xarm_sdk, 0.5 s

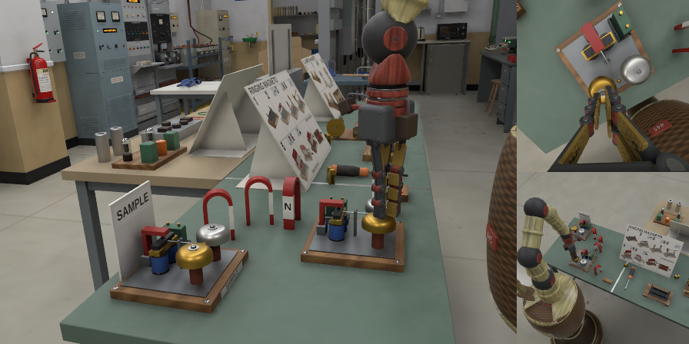R 394 55 99, 0 0 -100, -58 -82 1, 7. Base. Camera 445 798 400, 21 -93 -31, -98 -20 -5
arm.set_servo_cartesian([394.0, 55.2, 99.0, 179.7, 0.1, -35.3])
arm.set_gripper_position(46)
base.move(0.0, 0.0, 0.0)

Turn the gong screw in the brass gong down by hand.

arm.set_servo_cartesian([401.6, 58.4, 99.5, 179.8, 0.0, -100.6])
arm.set_gripper_position(0)
base.move(0.1, 0.2, 0.0)
